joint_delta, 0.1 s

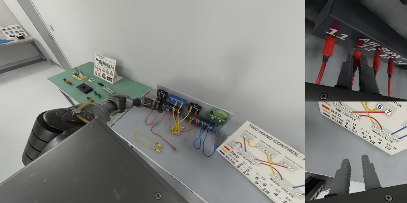R joints 101 60 -101 111 -73 -2 112, 516 -381 343, 22 11 -97, 48 -88 1, 20. L joints 44 38 -71 56 -16 0 103, 676 333 57, 64 -35 -68, 7 -86 50, 11. Torso joints 913. Base. Head 39 46. Camera 111 51 809, 54 44 -72, 63 -78 0

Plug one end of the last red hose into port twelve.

R499499500499500499501500 L498501502503506498500489 B500500500 E499500
